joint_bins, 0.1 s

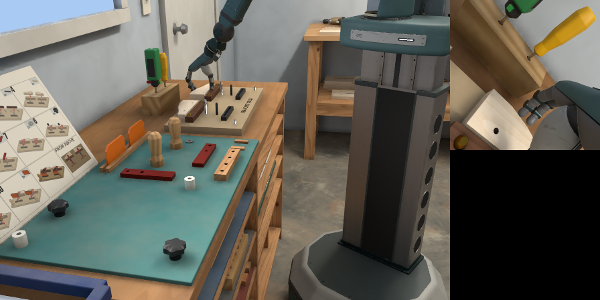R joints 78 65 82 -3 -17, 196 -639 857, -18 -3 -98, 43 -90 -5, 58, tips 15 9 124, 25 83 125, 6 82 125. Torso joints 756. Base. Camera 1287 572 1284, -65 -65 -39, -70 71 -3

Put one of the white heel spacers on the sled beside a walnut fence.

128 128 127 129 128 157 128 128 128 128 128 128 128 128 128 128 128 128 128
